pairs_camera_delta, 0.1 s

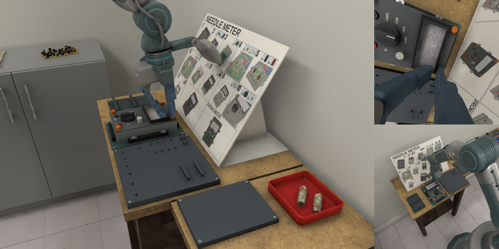R -48 -33 816, 13 84 53, 93 -29 23, 10. Base. Camera 431, -3 -86 -50

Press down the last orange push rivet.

position x=+0 y=+12 z=+7 rotation rx=-0.2 ry=+0.0 rz=+0.1 | base forward=+0 left=+0 turn_left=+0.0
